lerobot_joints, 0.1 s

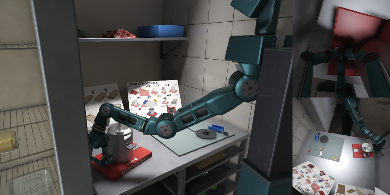R joints -63 51 57 21 -83 141, 320 525 56, 3 -13 -99, 23 -96 13, 22, tips 0 -18 150, 16 9 151, -19 11 151. Torso joints 617. Base. Camera -501 546 601, 92 -26 -29, -27 -96 -1
{"j1.pos": -62.8, "j2.pos": 51.1, "j3.pos": 57.4, "j4.pos": 20.8, "j5.pos": -83.4, "j6.pos": 141.4, "grip.pos": 15, "thumb_x.pos": 0.0, "thumb_y.pos": -18.4, "thumb_z.pos": 149.5, "index_x.pos": 15.9, "index_y.pos": 9.2, "index_z.pos": 151.2, "middle_x.pos": -18.6, "middle_y.pos": 10.7, "middle_z.pos": 151.5, "t1.pos": 617.4, "forward.pos": 0.0, "left.pos": 0.0, "turn_left.pos": 0.0}

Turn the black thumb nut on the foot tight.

{"j1.pos": -63.1, "j2.pos": 50.6, "j3.pos": 58.6, "j4.pos": 19.9, "j5.pos": -83.4, "j6.pos": 143.4, "grip.pos": 16, "thumb_x.pos": 0.0, "thumb_y.pos": -18.8, "thumb_z.pos": 149.3, "index_x.pos": 17.0, "index_y.pos": 9.7, "index_z.pos": 151.2, "middle_x.pos": -19.6, "middle_y.pos": 10.8, "middle_z.pos": 151.5, "t1.pos": 617.4, "forward.pos": 0.2, "left.pos": 0.0, "turn_left.pos": 0.0}
